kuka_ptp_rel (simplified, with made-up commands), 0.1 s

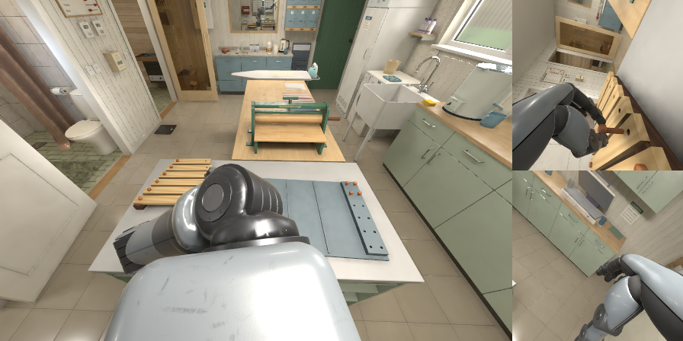R joints 80 53 -44 95 -117 94 -129, 585 -68 490, 0 0 -100, 100 0 0, 96, tips 17 -13 122, 29 106 123, 6 107 125, -18 107 121. L joints -55 12 29 102 -27 -74 68, -102 656 105, -66 14 -74, 9 -96 -26, 3, tips 16 -32 123, 25 -59 125, 6 -45 63, -13 -42 57. Torso joints 861. Base. Head 83 45. Camera 60 81 738, 9 71 -70, 99 -12 0

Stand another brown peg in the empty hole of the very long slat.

L: PTP_REL {A1 0.31, A2 0.02, A3 -0.15, A4 -0.54, A5 -0.23, A6 0.16, A7 0.26}
L: GRIP(0.0)
